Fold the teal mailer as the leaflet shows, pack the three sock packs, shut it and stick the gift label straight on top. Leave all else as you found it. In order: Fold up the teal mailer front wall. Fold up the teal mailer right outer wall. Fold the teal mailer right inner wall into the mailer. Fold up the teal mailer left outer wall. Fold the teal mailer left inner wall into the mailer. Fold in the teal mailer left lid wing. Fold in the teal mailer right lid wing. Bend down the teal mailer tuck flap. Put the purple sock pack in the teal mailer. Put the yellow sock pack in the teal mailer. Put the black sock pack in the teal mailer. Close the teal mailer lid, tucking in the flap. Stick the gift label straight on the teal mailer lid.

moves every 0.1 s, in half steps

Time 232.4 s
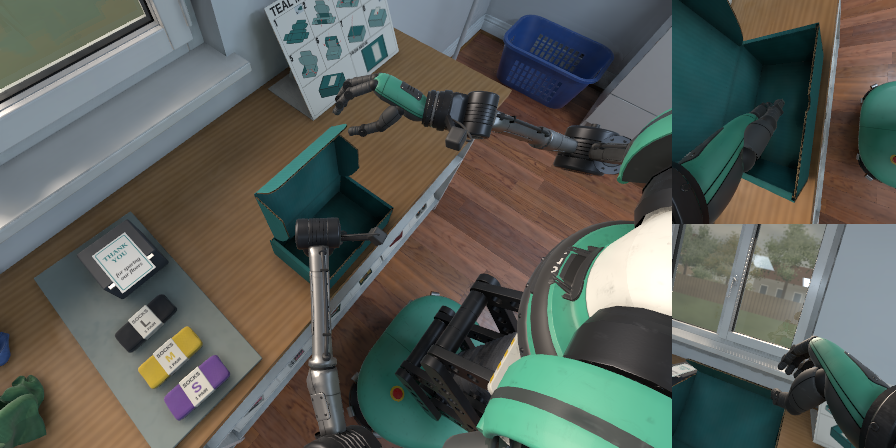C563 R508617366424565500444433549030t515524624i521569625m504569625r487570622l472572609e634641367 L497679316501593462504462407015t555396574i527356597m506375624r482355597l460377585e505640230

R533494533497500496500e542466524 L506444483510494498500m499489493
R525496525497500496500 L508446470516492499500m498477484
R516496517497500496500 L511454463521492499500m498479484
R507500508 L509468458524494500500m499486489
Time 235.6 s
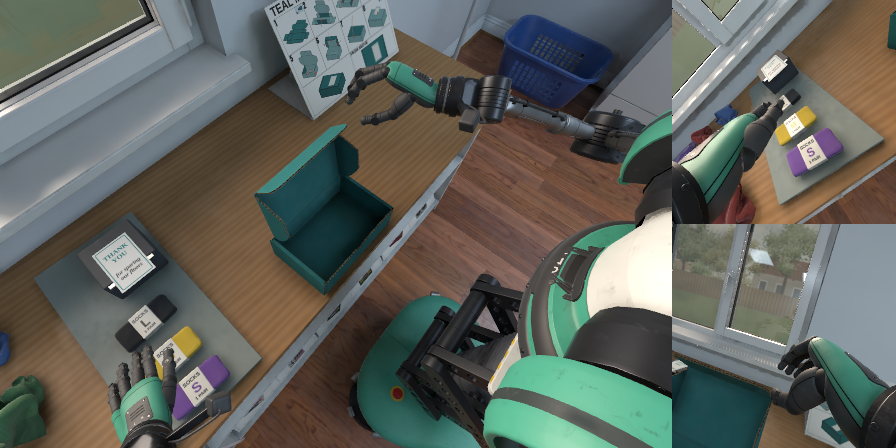C563 R513617371425566499442436550030t515524624i521569625m504569625r487570622l472572609e641635371 L434667252500600500568500426028t555396574i527356597m504350606r482355597l460377585e512605178

hold
R503498499
R505498498 L502500501
R505498498
hold
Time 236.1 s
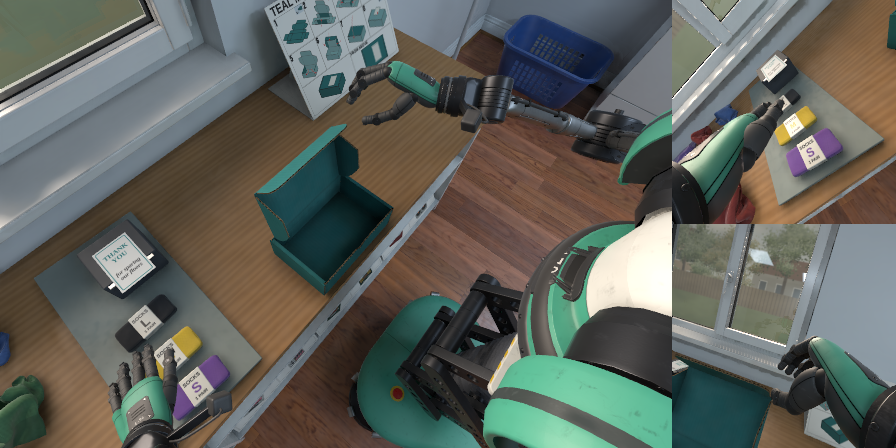C563 R514616371425566499442436550030t515524624i521569625m504569625r487570622l472572609e642635371 L435667252500600500568500426028t555396574i527356597m504350606r482355597l460377585e512605178

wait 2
Lt504502501i499502502
Lt519519512i499510511m500503502r500509509l500501501
Lt522548530i498520518m501514510r502550524l503522515
Lt500576544i498528521m502530516r506592504l511563514
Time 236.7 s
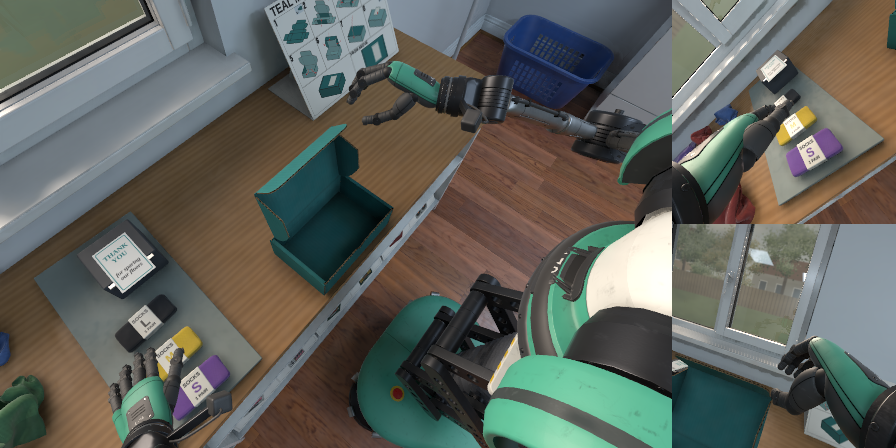C563 R514616371425566499442436550030t515524624i521569625m504569625r487570622l472572609e642635371 L435667252500600500568500426032t566404579i526362603m504353609r482360602l460378586e512605178

Lt457591541i498527517m502538514r507592465l517579485
Lt445573523m501528508r505556447l514560460
Lt456541507i499510505m500515503r502516461
Lt480521497l505502481
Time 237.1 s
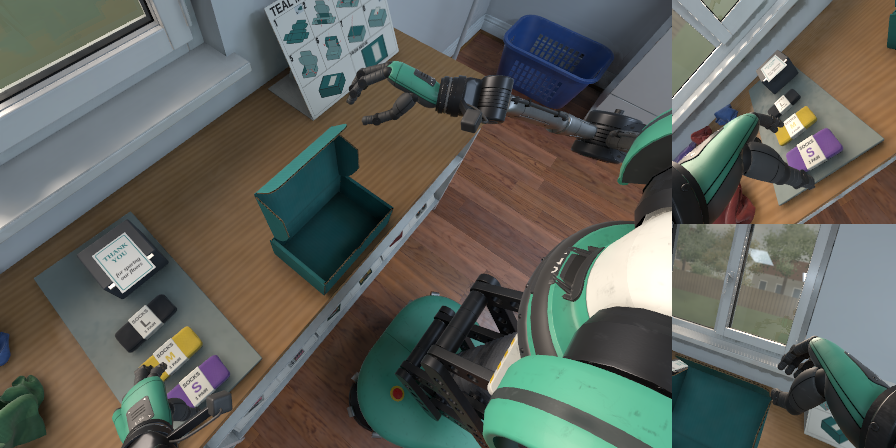C563 R514616371425566499442436550030t515524624i521569625m504569625r487570622l472572609e642635371 L435667252500600500568500426096t526504626i524392623m506392625r490460570l477461565e512605178

Lt489509497l502500495
Lr500500499l501500498
L502502514t495493501i500506502m500506500e487482505
L503510539500498500500t499489501i500511501m500511499e466456515
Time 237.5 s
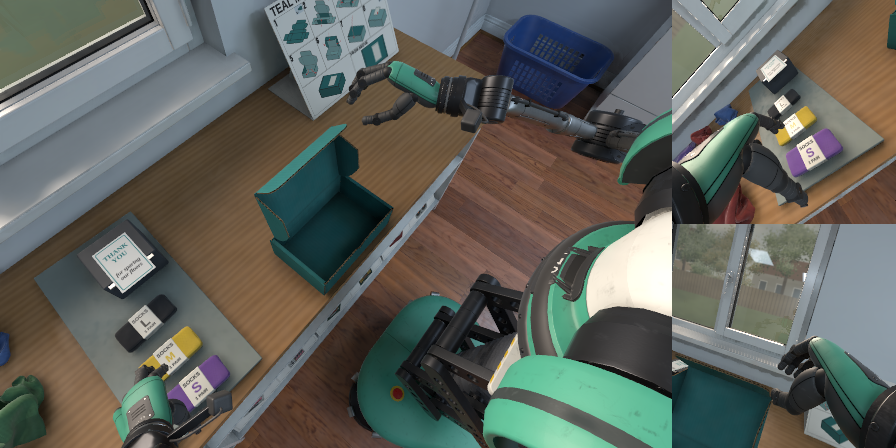C563 R514616371425566499442436550030t515524624i521569625m504569625r487570622l472572609e642635371 L435667252500600500568500426096t516512623i524394624m506394626r490460566l479461560e512604178

L505530545t500489501i500512501m500511500e461456521
L502558523t500496500i500509500m500510500e480504519
L501572507t500496500i500503499m500505500
L501564503t500496500i500501500m500502500
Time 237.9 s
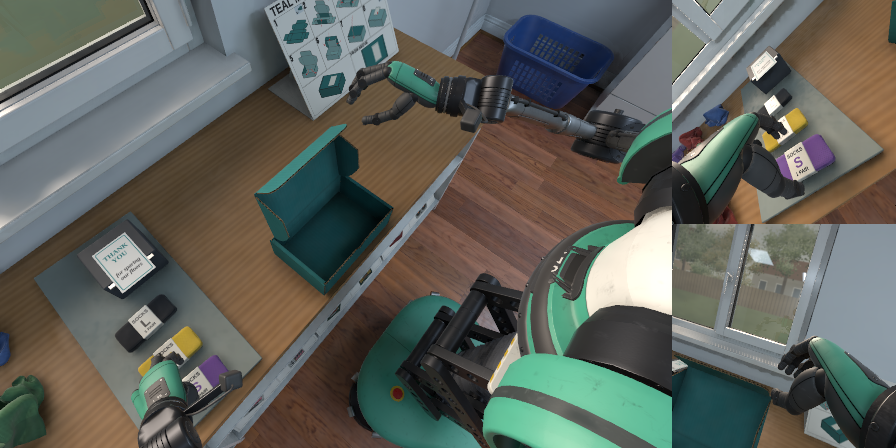C563 R514617371425567499442436550030t515524624i521569625m504569625r487570622l472572609e642635371 L435675258500600499569499427079t515501624i524407626m506407626r490460566l478461560e507604182

L502550501t500486501i500505501m500505500r500500498l501499498
L502544501t500499500i500501500m500501500r500500499l501500500
L501534503r500500501
L501518503m500497500r500500501l500500501
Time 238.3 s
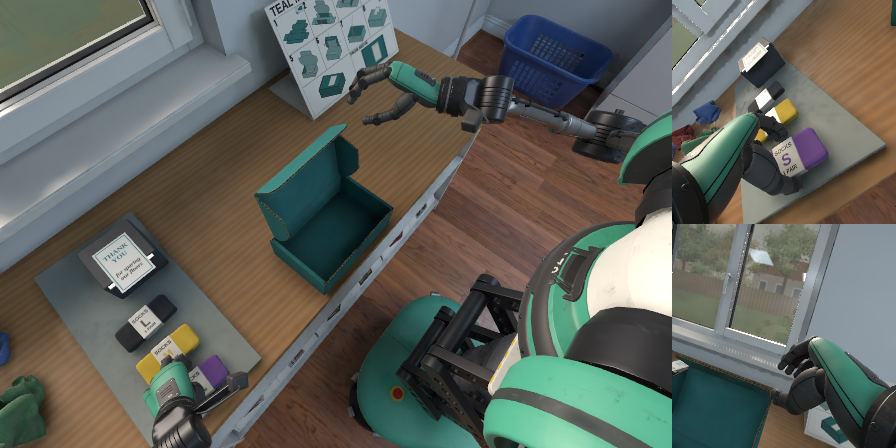C563 R514616371425566499442436550030t515524624i521569625m504569625r487570622l472572609e642635371 L435685258500600500569500427068t515494625i523410626m506412625r490460566l479461559e508612184

Lt500505500
Lt500505500m501494501
hold
L504512497t501506499m501493501
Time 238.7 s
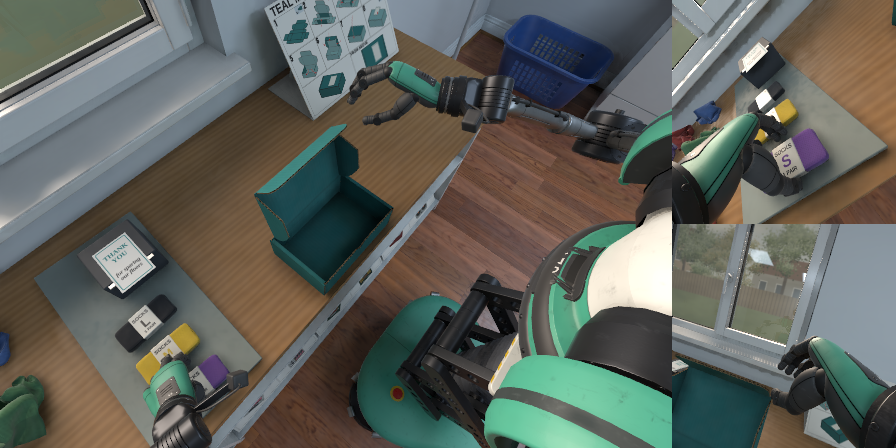C563 R514616371425566499442436550030t515524624i521569625m504569625r487570622l472572609e642635371 L435685259500600500569500427069t515495625i524409625m506413625r490460566l479461560e508612184

L504504495m501492501
L504502497t501498500i500506500m501505501
L501500498t500488500i500511500m500512501
Lt500487500i500512500m500512500
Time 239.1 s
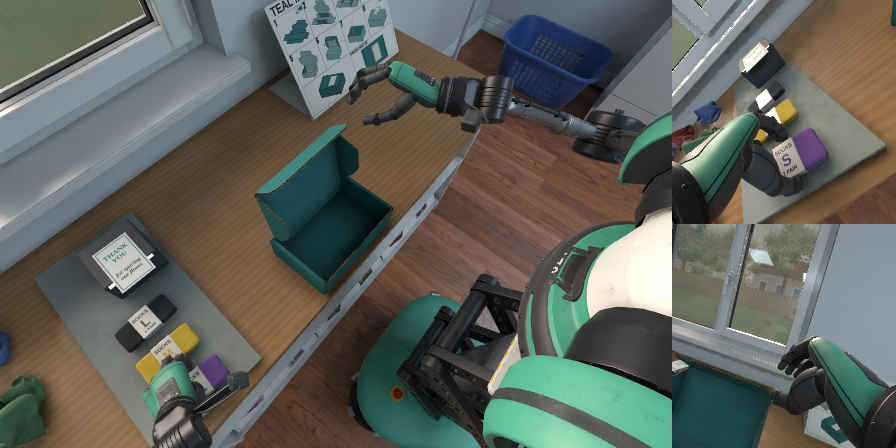C563 R514617371425567499442436550030t515524624i521569625m504569625r487570622l472572609e642635371 L435685258500600500569500427061t515492624i524417625m506415626r490460566l479461560e508611184

Lt500489500i500512500m500512500
Lt500490500i500505500m500506499
Lt500501500i500501500m500501500
Lt500493500i500503500m500503499r500500499l500500499
Lt501486498i499507499m500507498r500500497l500500497
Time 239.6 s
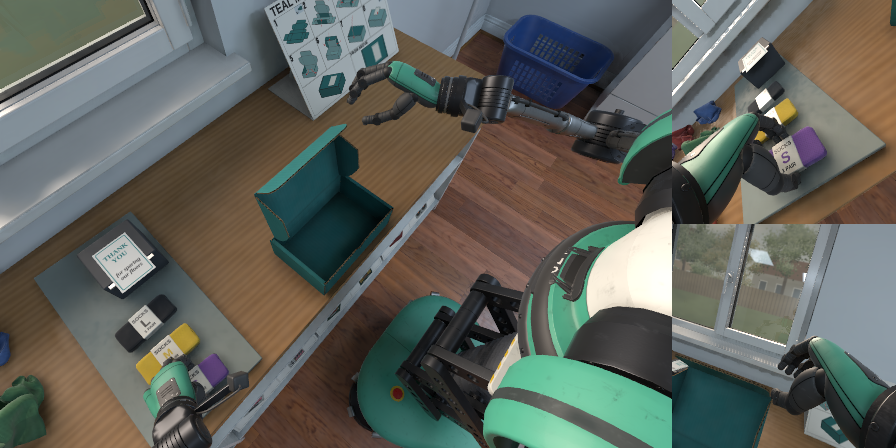C563 R514616371425566499442436550030t515524624i521569625m504569625r487570622l472572609e642635371 L435685258500600500569500427052t515487625i524421626m506420625r490460566l478461559e508611184

Lt501480497i499510499m500510498l501500497
Li499510498r500500497
Lt501480497i499513498m500512498r500500497l501499497
Li499513498
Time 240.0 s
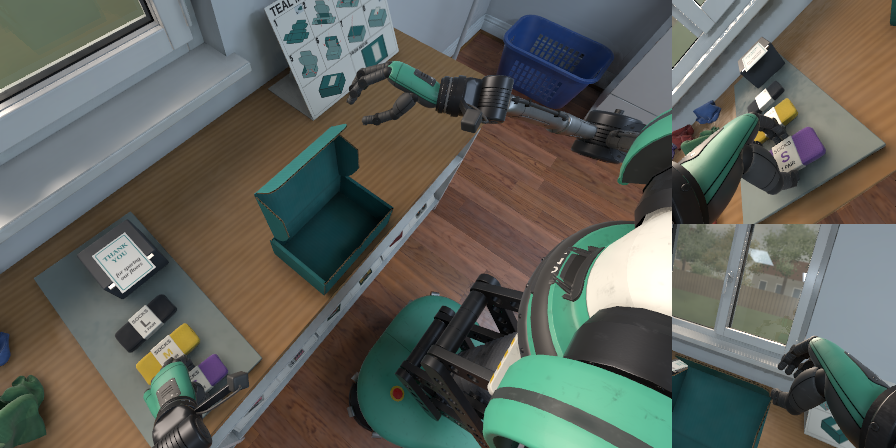C563 R514617371425566499442436550030t515524624i521569625m504569625r487570622l472572609e642635371 L435685258500600500569500427045t515483624i524423625m507423625r490460562l479460556e508611184

Lt502481497m499512498r500500497
Lr500500497l500500498
hold
L503478504m500508498r500499497l500500498
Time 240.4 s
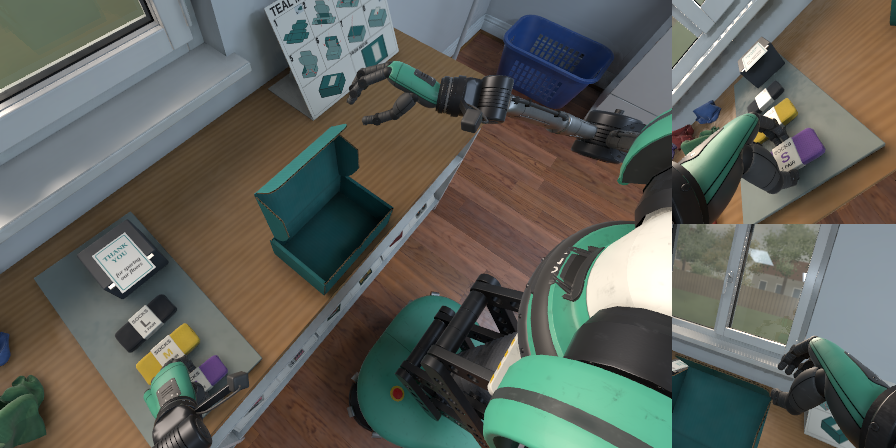C563 R514617371425566499442436550030t515524624i521569625m504569625r487570622l472572609e642635371 L435685258500600500569500427042t515482624i523426625m506426625r490460559l479460553e508611184

L511436510
L527414522502498501500
L552428540504496502500r500499499l500499499e496440485
L572452552503494504500
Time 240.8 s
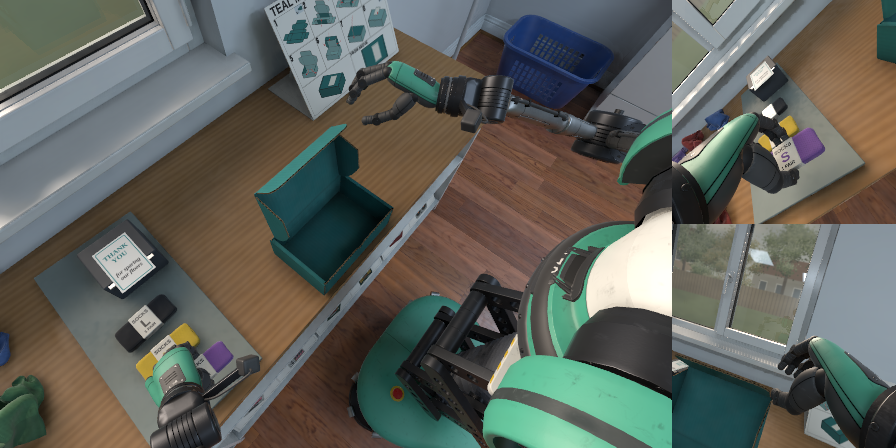C563 R514616371425566499442436550030t515524624i521569625m504569625r487570622l472572609e642635371 L441672263499600501570501428041t516482624i523426625m506426625r490459557l479460552e507599180

L579466553503492504500t501484497i499508499r499499499l500499499
L581472552505494504500t501485497m500507498r499499499l500499499
L583480553505494503500m500506498
L584484556504494502500t501486498i500507499r500499499
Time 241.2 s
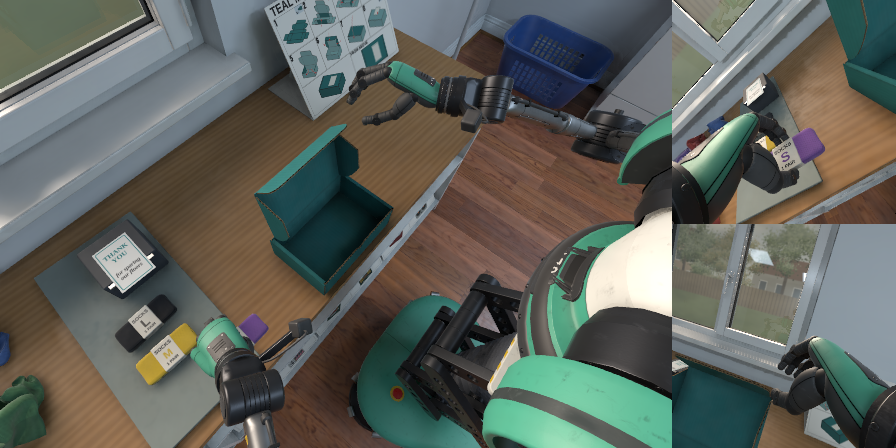C563 R514616371425567499442436550030t515524624i521569625m504569625r487570622l472572609e642635371 L460666276496600504573506432041t516482624i523426625m506426625r490458556l478458551e511605179

L582486559504494502500t500487498
L579490562504496502500m500506499r500499500
L577492566504496502500t500488498m500505499
L572492568i499506499
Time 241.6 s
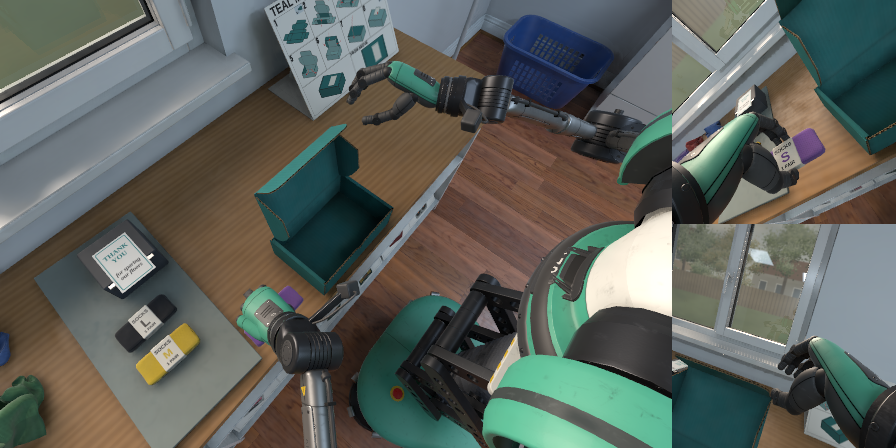C563 R514617371425567499442436550030t515524624i521569625m504569625r487570622l472572609e642635371 L473664287494600505576508435041t515482624i524426625m507426625r490457556l478458551e510615184

L567492568502498501500
L563494568502500501500t501489498
L562496570
L560498569t501488498
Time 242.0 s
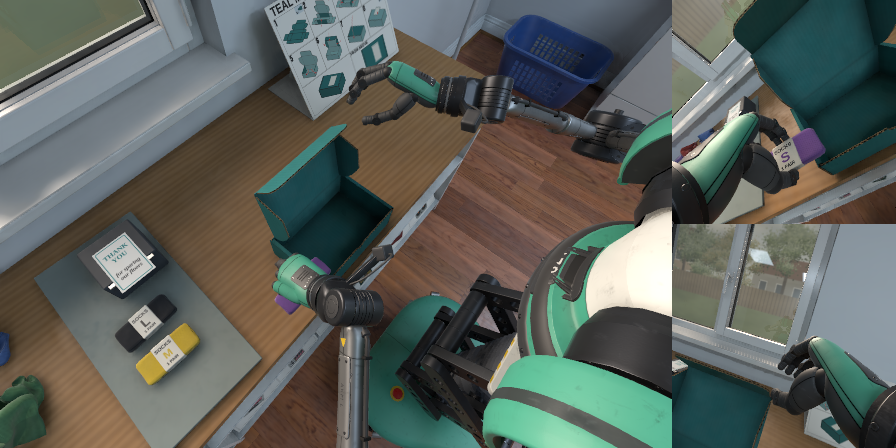C563 R514616371425567499442436550030t515524624i521569625m504569625r487570622l472572609e642635371 L488664303493600506576509435042t515483624i523426625m507426625r490457556l478458551e511633198

L559498566t501487498
L559498566t502485498i499507499m499506499
L561498567t502485497
L550498571499500497500t502482497i499510498m499509498
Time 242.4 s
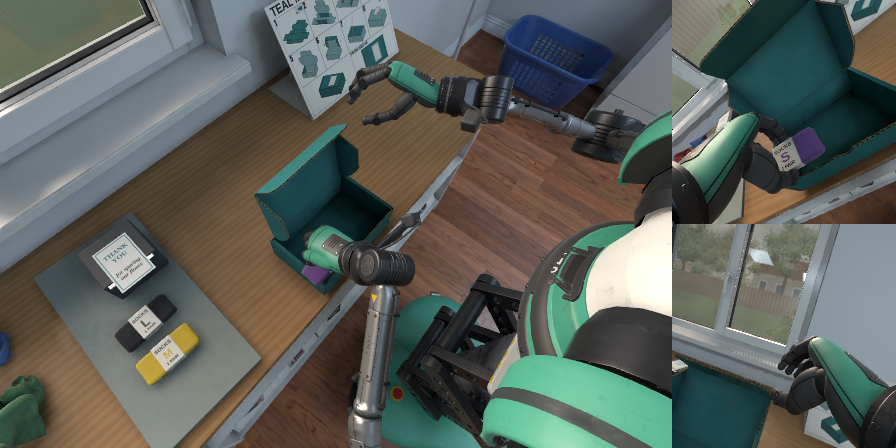C563 R514616371425567499442436550030t515524624i521569625m504569625r487570622l472572609e642635371 L501664317494600505576508435042t516482624i523425625m506425625r490457556l478458551e514644216

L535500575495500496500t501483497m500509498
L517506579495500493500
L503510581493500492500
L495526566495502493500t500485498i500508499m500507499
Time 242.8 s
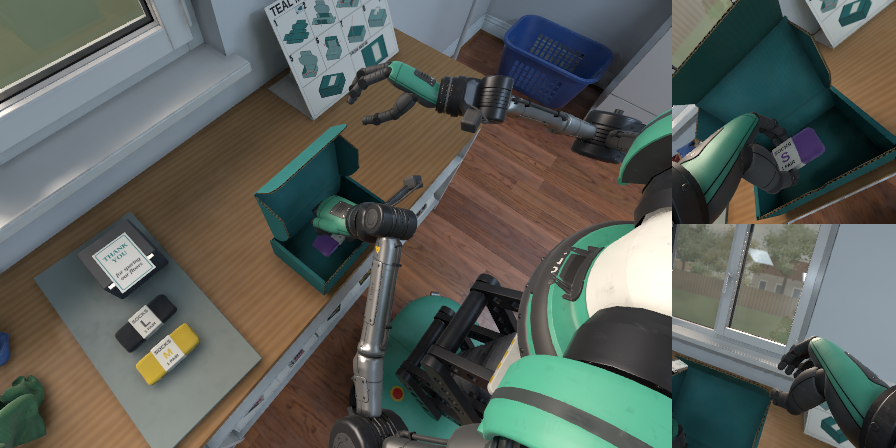C563 R514617371425567499442436550030t515524624i521569625m504569625r487570622l472572609e642635371 L503665334499600501576501435040t516482624i523426625m506427625r490457556l478458551e516648235

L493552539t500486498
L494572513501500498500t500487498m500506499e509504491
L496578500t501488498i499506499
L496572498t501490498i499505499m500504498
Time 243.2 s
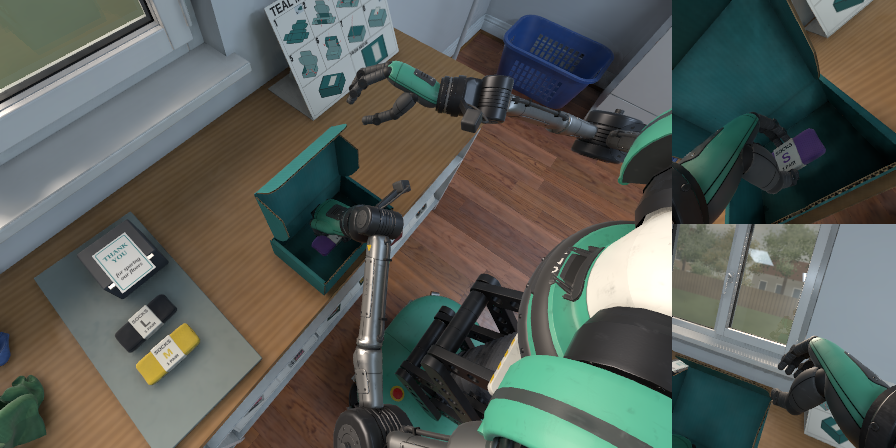C563 R514616371425566499442436550030t515524624i521569625m504569625r487570622l472572609e642634371 L502680337500600500576500435034t515478624i523429625m506429625r490457556l478458551e517649237

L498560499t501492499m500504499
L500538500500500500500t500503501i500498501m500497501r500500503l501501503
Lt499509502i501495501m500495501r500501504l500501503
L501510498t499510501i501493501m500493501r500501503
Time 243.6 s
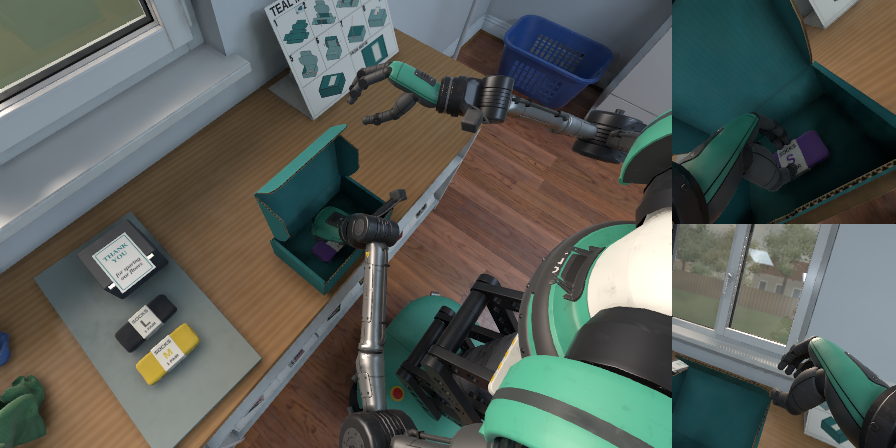C563 R514616371425566499442436550030t515524624i521569625m504569625r487570622l472572609e642634371 L502685337500600500576500435032t516475624i523428625m506428625r490458559l478459553e519650236

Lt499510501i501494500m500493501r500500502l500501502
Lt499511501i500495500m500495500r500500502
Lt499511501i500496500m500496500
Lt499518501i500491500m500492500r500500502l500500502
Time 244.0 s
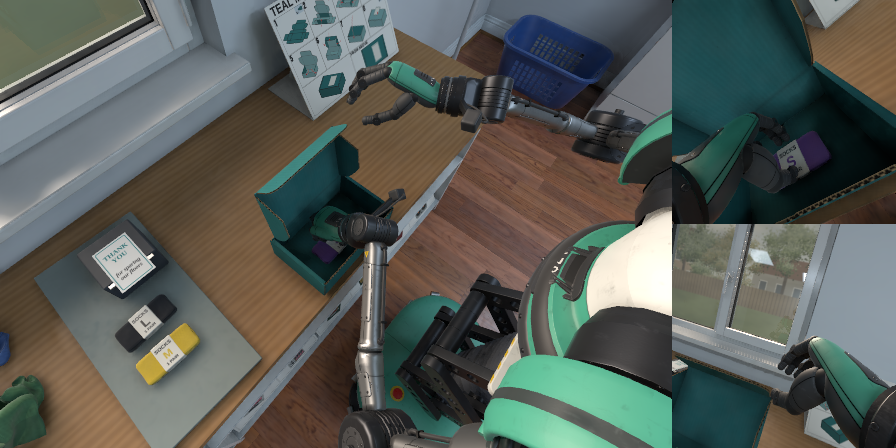C563 R514617371425566499442436550030t515524624i521569625m504569625r487570622l472572609e642635371 L502685337500600500576500435042t516479624i524422625m506421625r490458561l478460555e519650236

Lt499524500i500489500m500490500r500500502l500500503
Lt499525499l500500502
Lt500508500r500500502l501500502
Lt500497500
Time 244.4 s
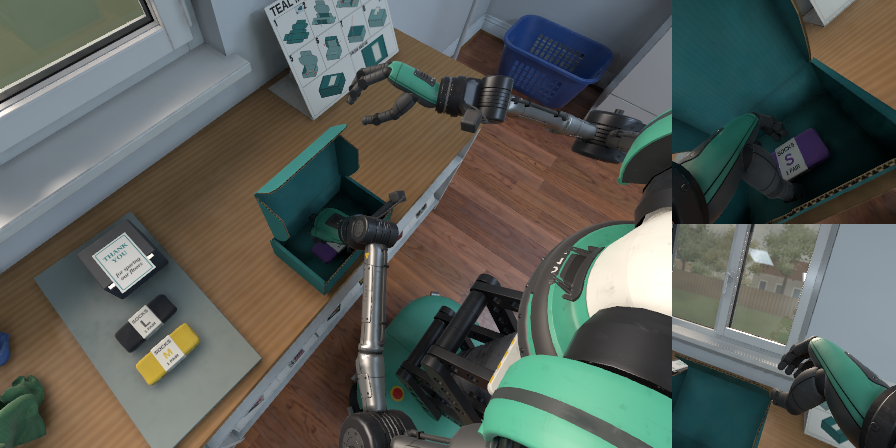C563 R514617371425567499442436550030t515524624i521569625m504569625r487570622l472572609e642635371 L502687337500600500576500435075t515502624i524412625m506412625r490458563l478460558e519650236

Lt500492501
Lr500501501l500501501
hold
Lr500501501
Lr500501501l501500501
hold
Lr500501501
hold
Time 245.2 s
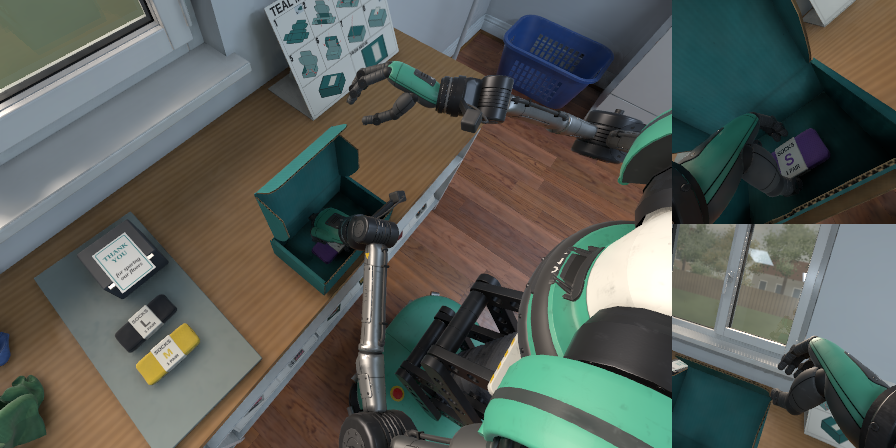C563 R514617371425566499442436550030t515524624i521569625m504569625r487570622l472572609e642635371 L502686337500600500576500435068t515495625i524412625m506412625r490460565l479461560e519650236

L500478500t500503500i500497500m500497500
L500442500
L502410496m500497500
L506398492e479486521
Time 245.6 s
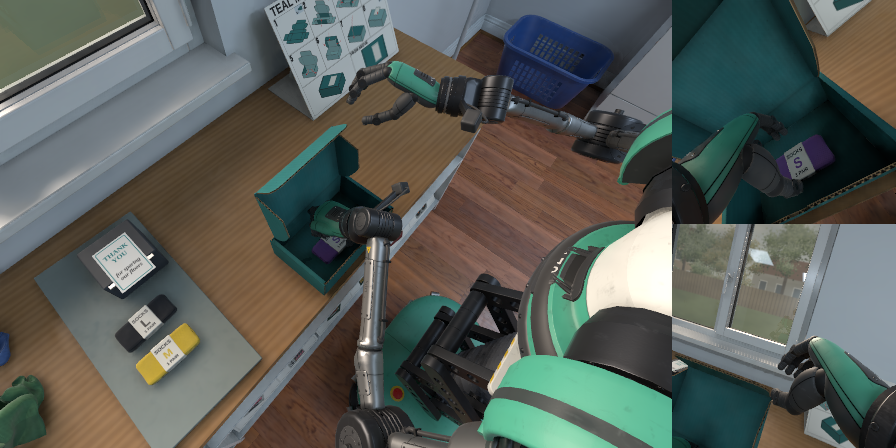C563 R514617371425566499442436550030t515524624i521569625m504569625r487570622l472572609e642635371 L502676337500600500576500435073t514497625i524409625m506409625r490460566l479461560e518649237

L509414476501500503500e480488499
L510450447504500506500e489494457
L503478424507500508500e494496420
L490492415507498508500
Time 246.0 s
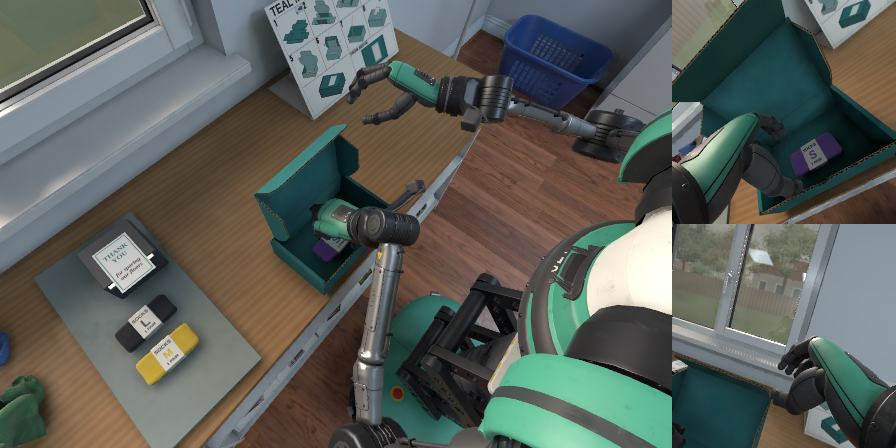C563 R514617371425566499442436550030t515524624i521569625m504569625r487570622l472572609e642634371 L504664330497600503576504435074t514498625i524409625m506409625r490460566l479461560e515647230

L474498419504500506500
L456500426501500503500
L444502431
L441502434
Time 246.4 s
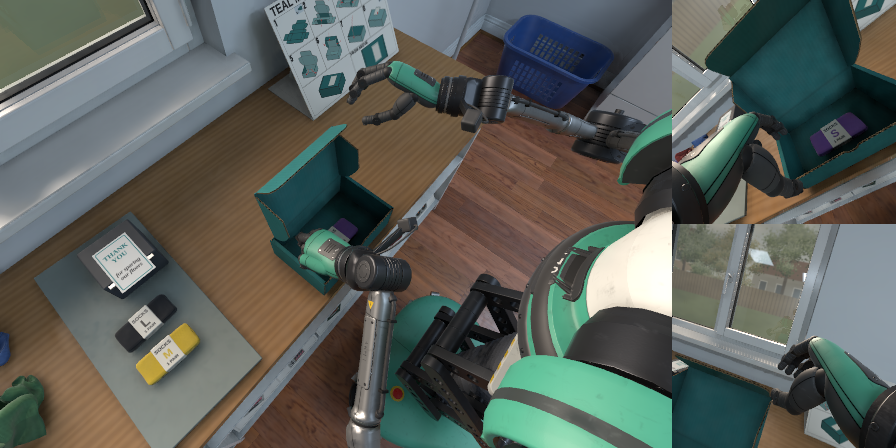C563 R514616371425566499442436550030t515524624i521569625m504569625r487570622l472572609e642635371 L497663313493600506576509435074t514498625i524409625m506409625r490460566l479461560e513642211

L439502433e484442417
L440502431
L440504431
L439504433
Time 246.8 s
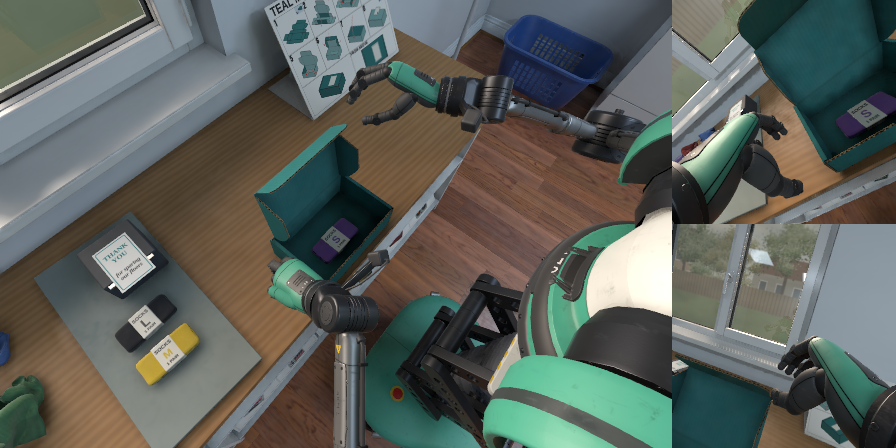C563 R514616371425566499442436550030t515524624i521569625m504569625r487570622l472572609e642635371 L485664299493600506576509435074t514498625i524409625m506409625r490460566l479461560e511629194

L434504433498500499500
L430506433
L423506439496502498500
L417504447497502496500e484420477
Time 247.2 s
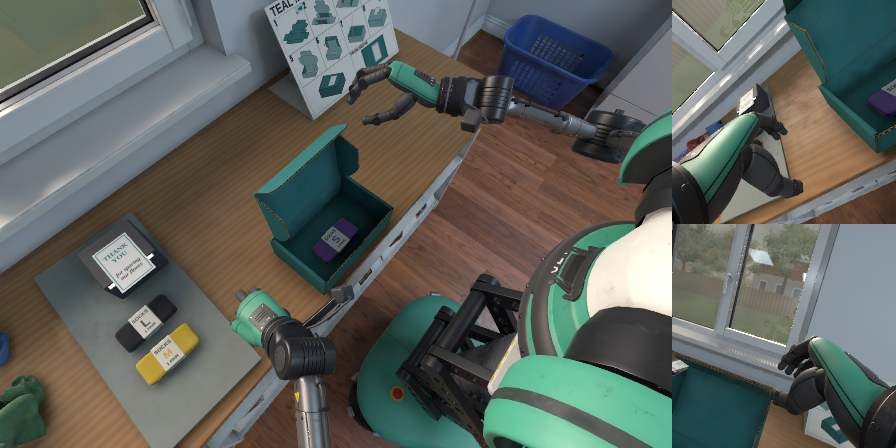C563 R514616371425566499442436550030t515524624i521569625m504569625r487570622l472572609e642635371 L469665284494600505575508435074t514498625i524409625m506409625r490460566l479461560e509611182

L410504457497502496500e482438491
L406506464496502498500
L401506470496502498500
L400508477496502498500
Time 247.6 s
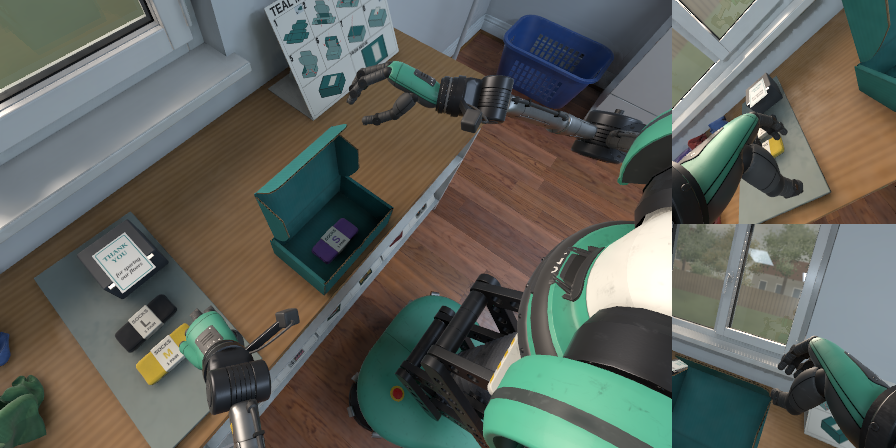C563 R514617371425566499442436550030t515524624i521569625m504569625r487570622l472572609e642635371 L453665277496600503575505434074t514498625i524409625m506409625r490460566l479461560e506602182

L400508483496502498500
L401508490496502498500
L401506495496504498500
L400508496496504498500
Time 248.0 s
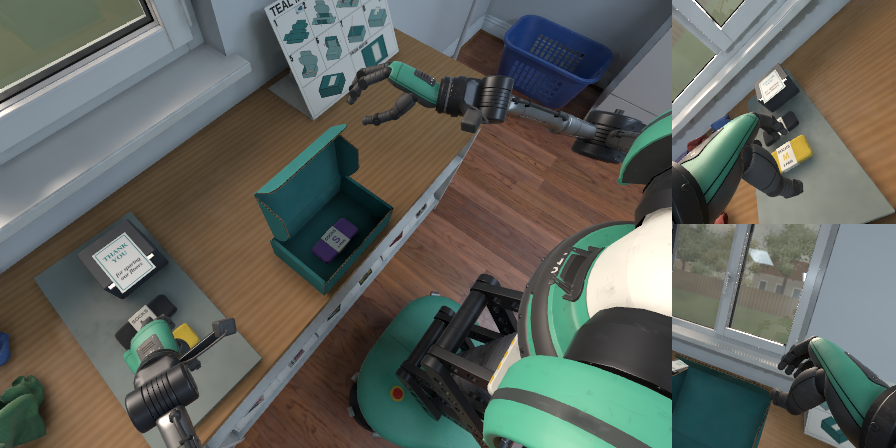C563 R514616371425567499442436550030t515524624i521569625m504569625r487570622l472572609e642635371 L429667272499600501573501432074t514498625i524409625m506409625r490460566l479461560e502614191

L420506500
L460504501
L491500500499500502500
hold
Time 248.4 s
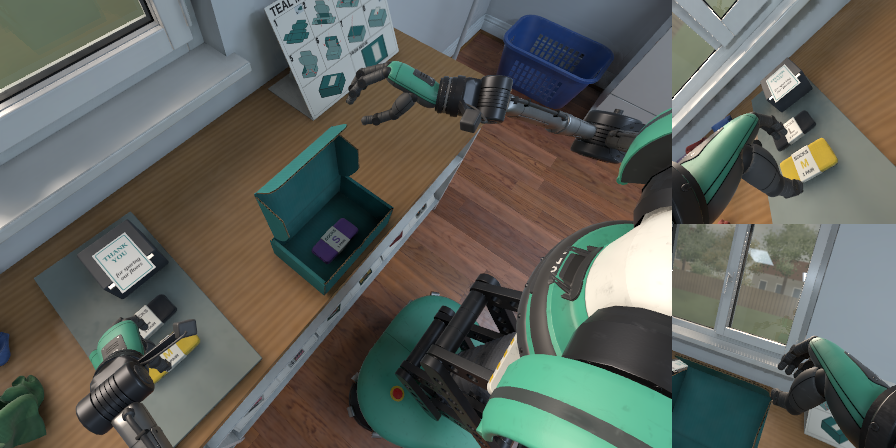C563 R514617371425567499442436550030t515524624i521569625m504569625r487570622l472572609e642635371 L419668272500600500573500431074t514498625i524409625m506409625r490460566l479461560e499618199

hold
L497538501
L493576501
L496592500
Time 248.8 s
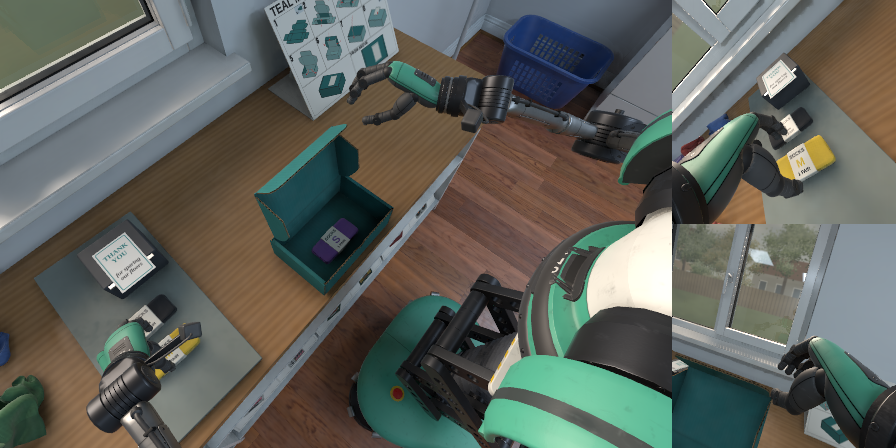C563 R514616371425566499442436550030t515524624i521569625m504569625r487570622l472572609e642635371 L419672272500600500573500431074t514498625i524409625m506409625r490460566l479461560e500621201

L498574499
L503544499
hold
hold
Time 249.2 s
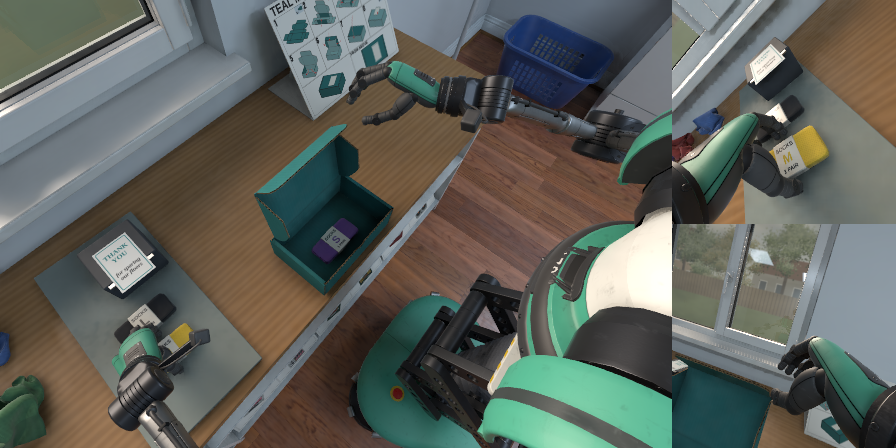C563 R514617371425567499442436550030t515524624i521569625m504569625r487570622l472572609e642635371 L418685272500600500573500431074t514498625i524409625m506409625r490460566l479461560e501625203

hold
Lt501498500i500502500m500503500
Lt501492500i500508500m500508500
Lt500489500i500512500m500512500
Lt500489500i500512500m500512500
